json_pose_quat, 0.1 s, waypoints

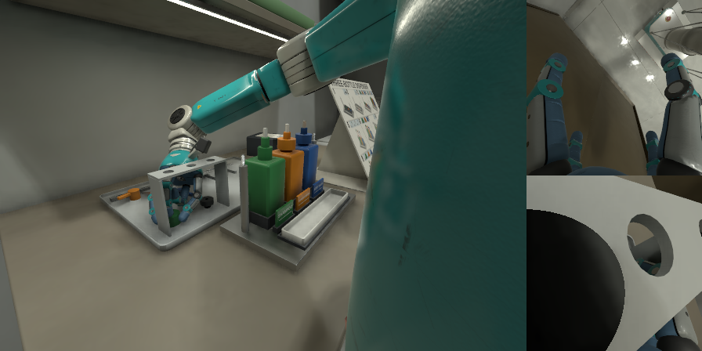R 433 -290 19, -43 63 -64, 85 52 -6, 29, tips 0 -15 126, 23 0 123, 0 27 127, 17 0 79. L 358 397 278, 0 0 -100, 0 -100 0, 126, tips 0 73 123, 73 0 123, 0 -73 123, -73 0 123. Base. Head -60 20. Camera 123 -80 221, 47 -81 -35, -86 -51 0
{"right": {"position": [0.433, -0.290, 0.019], "rotation": [0.380, -0.453, -0.785, -0.183], "gripper": 0.029, "thumb": [0.000, -0.015, 0.126], "index": [0.023, 0.000, 0.123], "middle": [0.000, 0.027, 0.127], "ring": [0.017, 0.000, 0.079]}, "left": {"position": [0.358, 0.397, 0.278], "rotation": [0.000, 1.000, -0.001, -0.001], "gripper": 0.126, "thumb": [0.000, 0.073, 0.123], "index": [0.073, 0.000, 0.123], "middle": [0.000, -0.073, 0.123], "ring": [-0.073, 0.000, 0.123]}, "base": [0.000, 0.000, 0.000], "head": [-1.039, 0.357]}

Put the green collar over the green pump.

{"right": {"position": [0.433, -0.289, 0.017], "rotation": [0.378, -0.456, -0.784, -0.185], "gripper": 0.015, "thumb": [0.000, -0.004, 0.121], "middle": [0.000, 0.019, 0.125], "ring": [0.017, 0.000, 0.080]}, "left": {"position": [0.358, 0.397, 0.277], "rotation": [0.000, 1.000, 0.000, 0.000]}, "base": [0.000, 0.000, 0.001], "head": [-1.034, 0.358]}
